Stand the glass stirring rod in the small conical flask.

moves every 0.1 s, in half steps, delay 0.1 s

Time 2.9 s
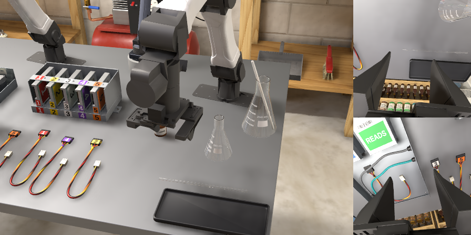C535 R360647506502600500591498458075 L493648446498600500591502459075

hold
L501500498501504498500
L502500494499510496500
L505500491500520492500
L507502483499532487500
L509504477501544482500
L511510476503552476493
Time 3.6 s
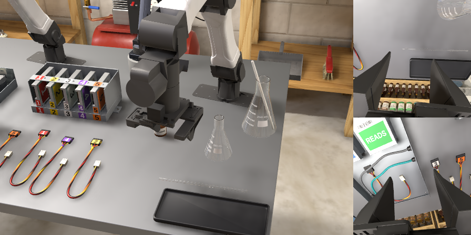C535 R360647506502600500591498458075 L493648444499600499588500453075

L514516479506556473500
L520518481506558471492
L521518479508560471500
L521516477508560471492
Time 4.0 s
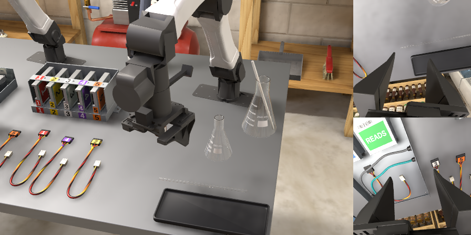C535 R360647506502600500591498458075 L493650441508600498575493434060

L520518474508560471500
L519518476508560471491
L517518478511562470500
L516520482511562470494
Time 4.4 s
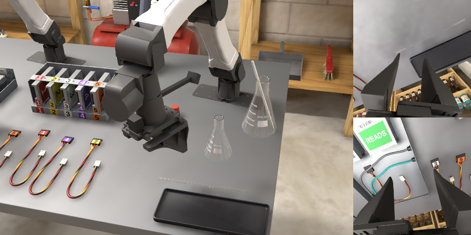C535 R360647506502600500591498458075 L495652438518598497555488418043

L514522481513560470500
L515524484513560468497
L517530484515560469500
L517536486518560468500
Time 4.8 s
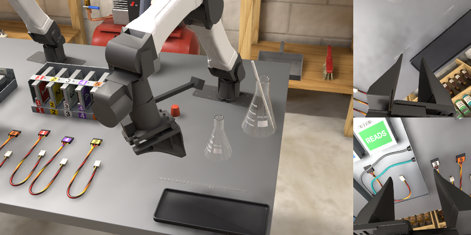C535 R360647506502600500591498458075 L496653436527596494531485406034

L515540485518560468500
L509542482517560470500
L506542481515558469500
L504540480515556471500
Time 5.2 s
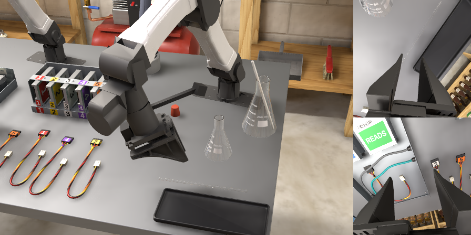C535 R360647506502600500591498458075 L498656436538592494505491401034

L504538480512550474500
L502536484510544478500
L502530486509534482500
hold
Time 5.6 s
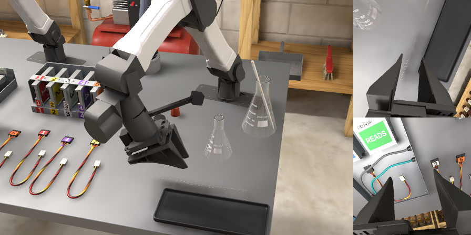C535 R360647506502600500591498458075 L499660435545589490484498401034

L497518489503516490500
hold
hold
L495522494500510494500
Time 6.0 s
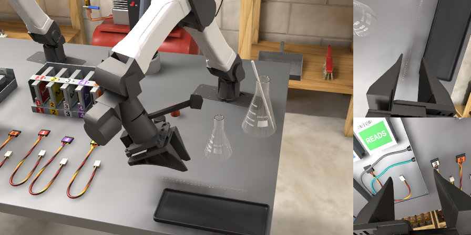C535 R360647506502600500591498458075 L499660433547588489478499402034

L491524493500512494497
L489536495498514493500
L487550494498516491496
L491564495
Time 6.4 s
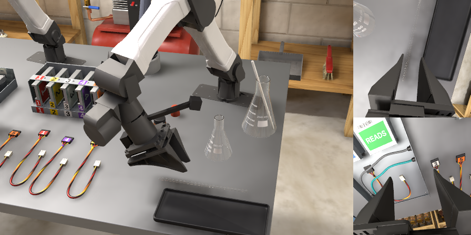C535 R360647506502600500591498458075 L498661433547587487475499403027

L494574498500512492500
L498572499502508494500
L498562499
L497550497501506496500
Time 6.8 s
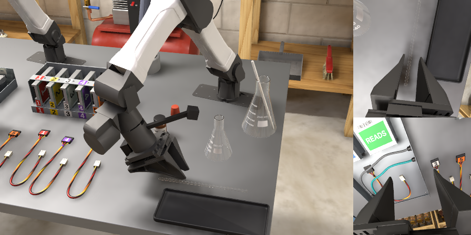C535 R360647506502600500591498458075 L498669434549586486472500404027

L497540497
L497538497
L499538502
L499534502
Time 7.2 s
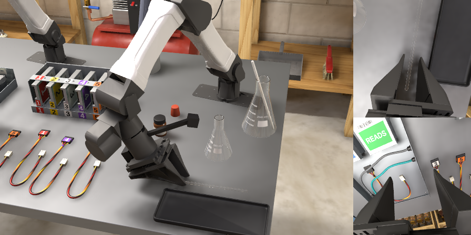C535 R360647506502600500591498458075 L498672434548586486472500404027

hold
hold
L501530502503502497473
hold
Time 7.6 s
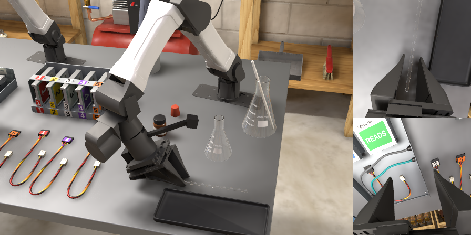C535 R360647506502600500591498458075 L498672434549586484471499404027

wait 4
L497512497
L497492497
L496456499
L498420499498500501500
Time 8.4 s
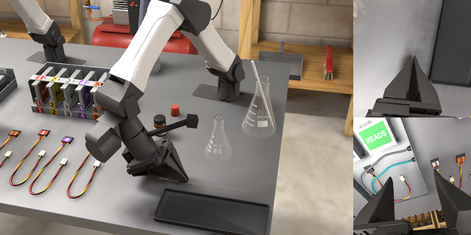C535 R360647506502600500591498458075 L498672435550585486471501404005

L503388505491492508500
L507366512483482516500
L512362518474472524500
L511376520470466531500
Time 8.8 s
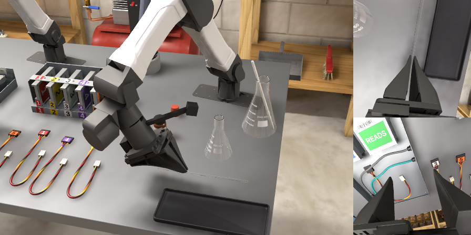C535 R360647506502600500591498458075 L498659434547587483475494403005

L514398525470462533500
L515418527472458533500
L517426528471458535500
L516428530471458535500
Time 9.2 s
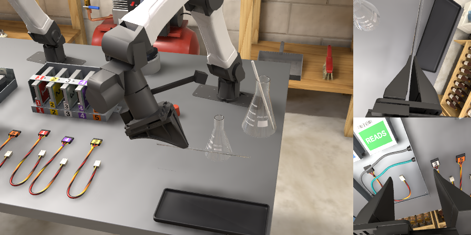C535 R360647506502600500591498458075 L500647436537590476492477403005

L520426533471458537500
L522428538472458538500
L523432542474458538500
L523436542474458538500
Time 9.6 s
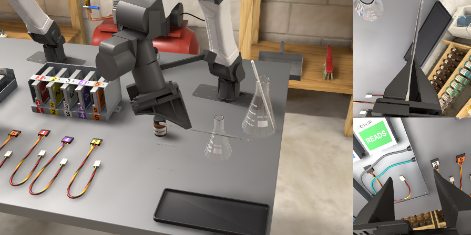C535 R360647506502600500591498458075 L502636439527591467514463408005

L521440542476460539500
L521440542476460539500
L522442540476460541500
L522444540476460541500
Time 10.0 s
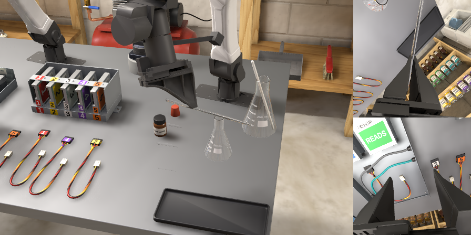C535 R360647506502600500591498458075 L505626443518590459535456418005

L521448537476462541500
L519450535475462543500
L518454532475464543500
L516456530473464544500
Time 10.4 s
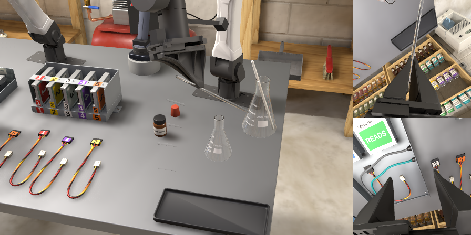C535 R360647506502600500591498458075 L509618449509586450558455432005

L513456527472464546500
L512456524472466548500
L508456521472466548500
L507458521469468549500
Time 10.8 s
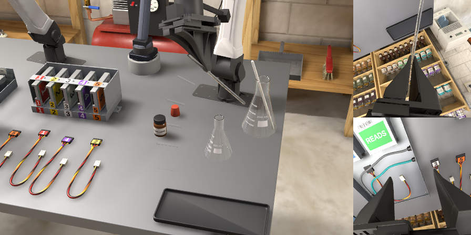C535 R360647506502600500591498458075 L512612453503581442573459446005

L505462520469470549500
L505466520469470549500
L504468516471472552500
L501472511471472552500
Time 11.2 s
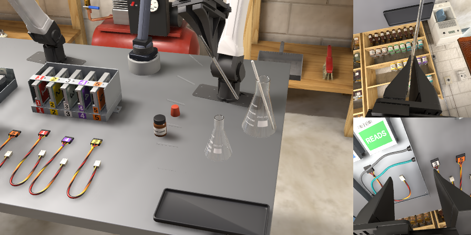C535 R360647506502600500591498458075 L515607457497572431587468462005

L500478506471474552500
L498482506469476551500
L497492503469480551500
L496498501472482548500
